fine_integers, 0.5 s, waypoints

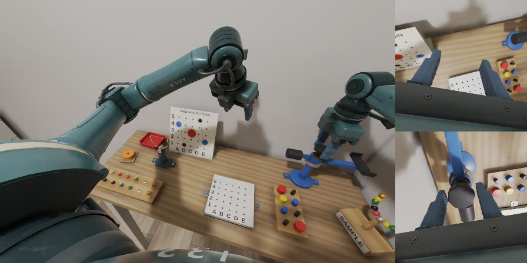R 604 -96 163, 0 0 -100, -94 -33 0, 46. L 501 164 268, 49 -7 -87, -15 -99 -1, 62. Base. Head 33 39. Camera 101 47 514, 65 42 -63, 55 -84 0
60403,-9605,16296,-25578,18190,-13,4597,50069,16404,26770,29987,-2287,7931,6171,0,0,0,5772,6814

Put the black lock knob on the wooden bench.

60427,-9601,16310,-13038,28542,79,4597,50073,16410,26768,29986,-2287,7933,6171,-13,3,1,5751,6809
